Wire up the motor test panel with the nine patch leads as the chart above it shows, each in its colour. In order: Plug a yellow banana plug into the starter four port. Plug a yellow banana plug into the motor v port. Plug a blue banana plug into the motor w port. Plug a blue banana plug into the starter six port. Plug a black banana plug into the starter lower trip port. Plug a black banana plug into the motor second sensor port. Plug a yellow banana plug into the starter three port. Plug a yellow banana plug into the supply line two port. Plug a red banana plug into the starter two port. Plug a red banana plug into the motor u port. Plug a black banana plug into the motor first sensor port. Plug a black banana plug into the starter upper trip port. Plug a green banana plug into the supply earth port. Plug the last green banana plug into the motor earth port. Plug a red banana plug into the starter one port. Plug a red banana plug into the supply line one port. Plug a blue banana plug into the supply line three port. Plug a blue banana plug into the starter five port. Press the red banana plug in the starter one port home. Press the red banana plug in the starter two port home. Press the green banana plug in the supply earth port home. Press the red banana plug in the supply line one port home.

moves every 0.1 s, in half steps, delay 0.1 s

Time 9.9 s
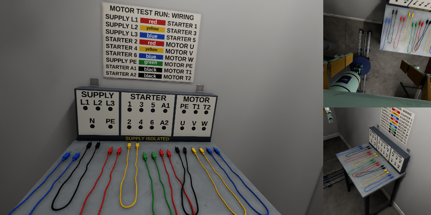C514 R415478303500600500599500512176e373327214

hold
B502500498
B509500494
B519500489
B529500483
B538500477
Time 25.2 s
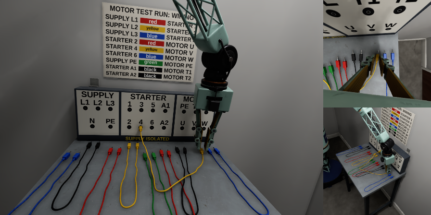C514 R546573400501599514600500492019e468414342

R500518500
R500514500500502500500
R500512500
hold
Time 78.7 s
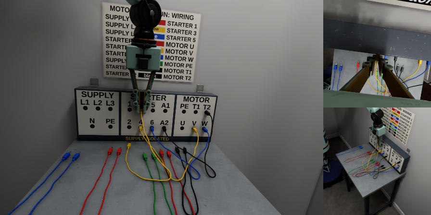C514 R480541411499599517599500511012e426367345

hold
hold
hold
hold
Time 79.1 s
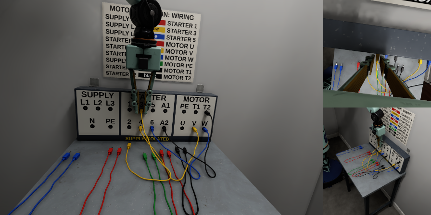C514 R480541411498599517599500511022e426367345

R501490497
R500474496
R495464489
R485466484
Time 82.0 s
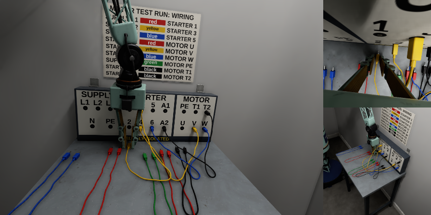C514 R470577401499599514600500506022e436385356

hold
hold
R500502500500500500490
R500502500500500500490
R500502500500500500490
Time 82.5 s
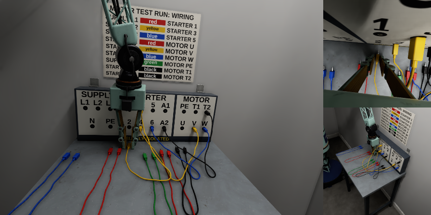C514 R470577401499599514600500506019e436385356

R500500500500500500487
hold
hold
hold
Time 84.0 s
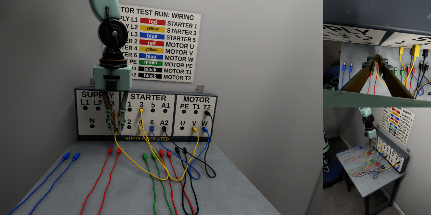C514 R454556399500599515600498509012e417364348

R425436491
R438444495
R454460504499498503500
R470474510
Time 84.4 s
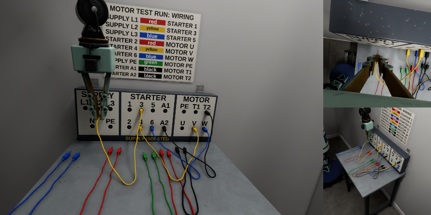C514 R440543397499599514599499511012e405354344

R486488512
R494496511499500503500
hold
hold
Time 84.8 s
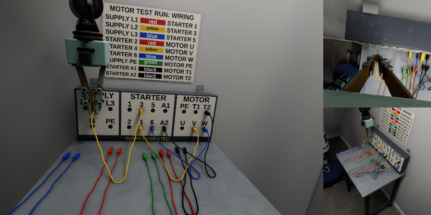C514 R437541399498599513599500512012e404353344

R500498500
hold
hold
R500500506
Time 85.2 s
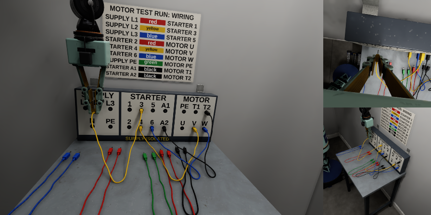C514 R437541399498599514599500512012e404353344

R499500513
R498500516
R496500517502500499500
R497500519
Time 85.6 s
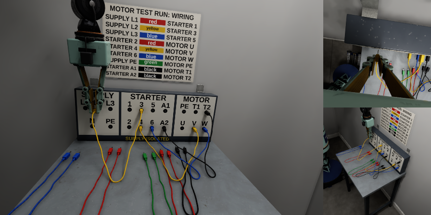C514 R436541402498599513599500512012e403354345

R497500519
R497500520
R497500520
R499500518
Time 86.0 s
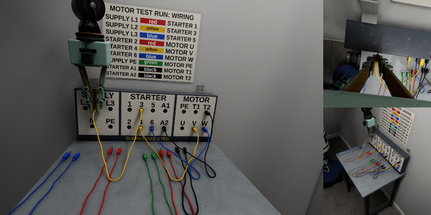C514 R436541405499599514599500512012e402355347

R500500515503500501500
R500500511
R501500502
hold
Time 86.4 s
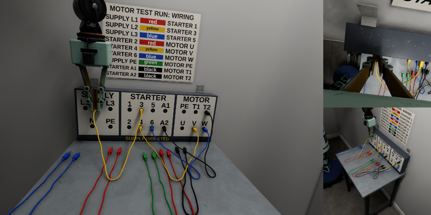C514 R436541406498599514599500512012e403355347

hold
R499500503503500501500
R498502501507500501500
R499502503
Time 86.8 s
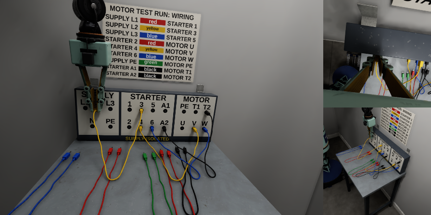C514 R436541406498599516599500512012e403354346

R498500505
R497498510
R498500512
R500500504
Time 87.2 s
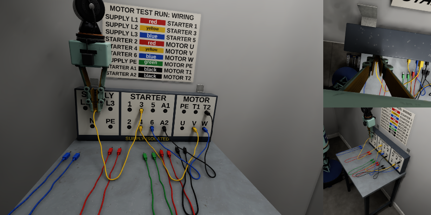C514 R436541407498599517599500511012e403355347

R501500497
R500500496
hold
hold
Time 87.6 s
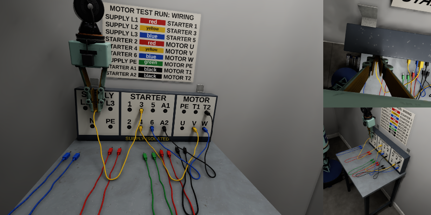C514 R436541407498598517599500512012e403354347

R499500498500500500510
R499500498501500502500
hold
hold
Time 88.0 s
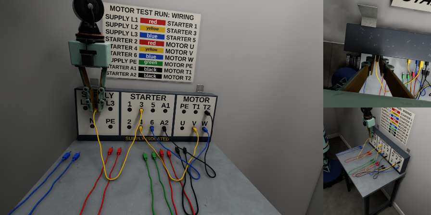C514 R436541406498598518599500512022e403354346

R499492498
R500476496
R506466493
R516470496
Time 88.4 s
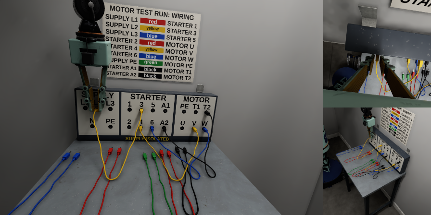C514 R436538406498598518599500512022e402352343

R538482498500498500478
R564490498498498501500
R589494496498498501500
R602496497497498499500
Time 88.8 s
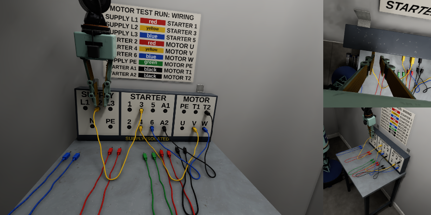C514 R445534405497598517599501513017e407353341

R608498495499498498500
R608498495498496496500
R610502494498496496500
R609502497498496496500
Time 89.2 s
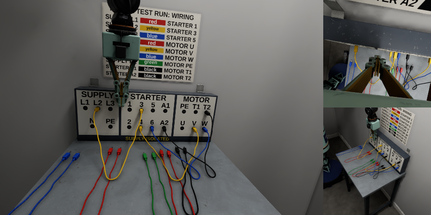C514 R467534404496599515599502515000e419359339

R609508497498498496500
R609516497498498496500
R602532495
R593552495500500496500
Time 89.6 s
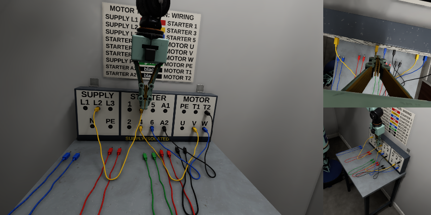C514 R490536403495599514598502518000e432368339

R572574497
R546594501500500496500
R522596502
R507590501
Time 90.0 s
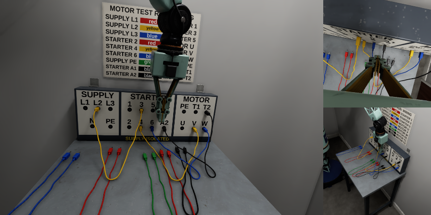C514 R503551402495599513598503518000e444383343

R500578500
R496572500
R497562499
R497546497
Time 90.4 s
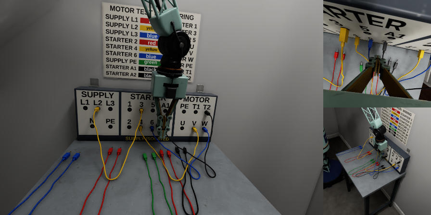C514 R503568402496599513598501518000e449391347

R496528495501500497520
R494514491
R495504493
hold
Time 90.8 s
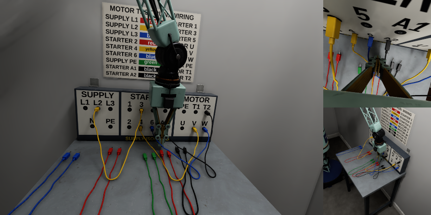C514 R502573401497599514598500518007e450393348

R500500500
hold
hold
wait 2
R500512500500502500500
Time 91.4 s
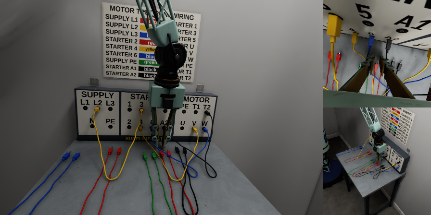C514 R502573401497599514598500518020e450393348

R501524497
R503526490500502500500
R503514481
R504502472
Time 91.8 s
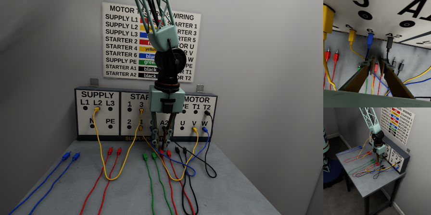C514 R503577399498599514599500516020e452395348

R505500470
R504500468
R505500470
R505502474
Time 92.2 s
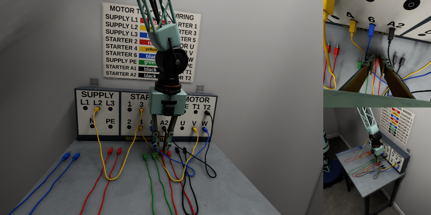C514 R504577393498599514599500517020e453394344

R504502483
R501502491
hold
hold
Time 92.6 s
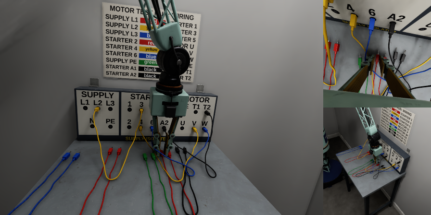C514 R504577391498599514599500516020e454393343

R498502501498500501480
hold
R500502500500500500500
hold
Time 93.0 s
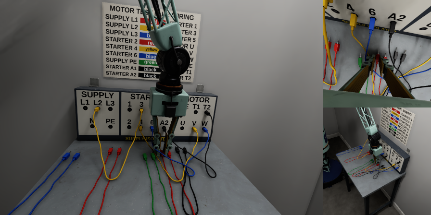C514 R504577390498599514599500516012e454394343

hold
hold
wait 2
R501486502
R500472506
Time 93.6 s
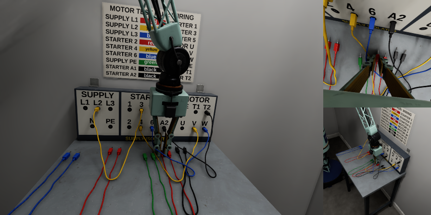C514 R504577391498599514599500516012e454393343

R501466513
R502470516
R503454514
R500426506
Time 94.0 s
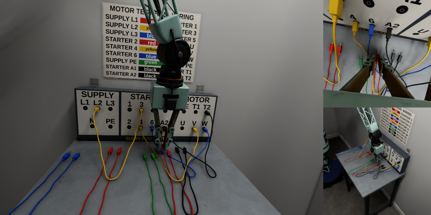C514 R504569393498599514599500516012e451389342

R496404502
R487396501
R474394504499502503500
R457398507
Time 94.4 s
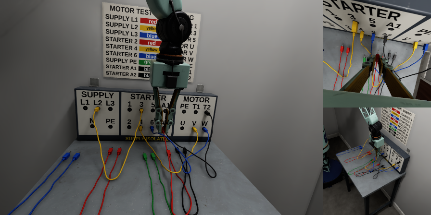C514 R502548394498599514599499516012e441375337

R436416513499504503500
R416436517499504503500
R400462519
R395484519499502503500
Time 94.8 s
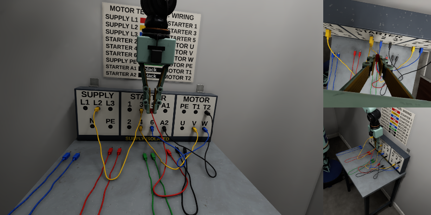C514 R486534397499599514599499513012e427362335

R406512519499502503500
R424538516
R453572511
R477594503
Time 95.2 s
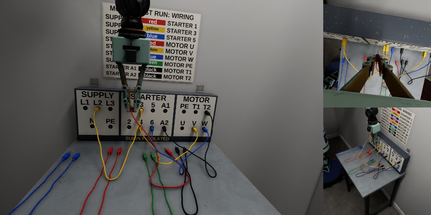C514 R470541400499599513599499512012e421361341

R494600502
R499590503
R497564508
R497538514
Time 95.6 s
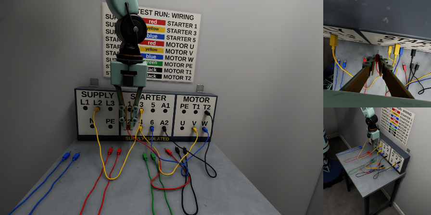C514 R469559401498599514599501512012e429373349

R497514514
R499506513
hold
hold
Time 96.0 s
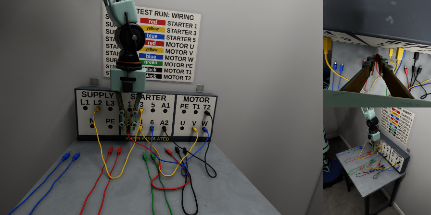C514 R469561403498599514599500512012e429375351

hold
hold
hold
R500498506
R499498513
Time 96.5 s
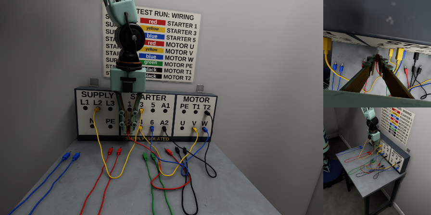C514 R469561403498599514599500512012e429375351

R499500518
R499502518
R496500517
R496500517
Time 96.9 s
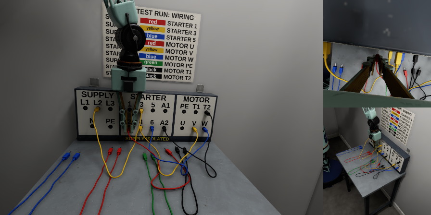C514 R469561406498599513599501512012e428376353

R496500521
R497500520
R497500520
R498500516
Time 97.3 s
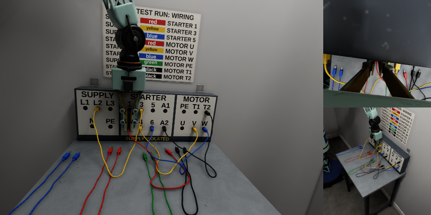C514 R468561409498599513599500512012e427376355

R499500509
R500500496
R500500496
hold
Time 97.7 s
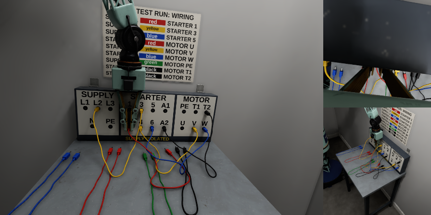C514 R468561410499599515599499512012e428376354

hold
R499500498500500500510
hold
hold
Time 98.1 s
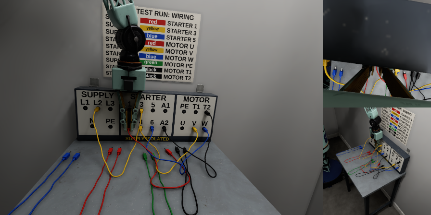C514 R468561410498599513599500512013e427376355

hold
R501490497
R500472496
R500442496
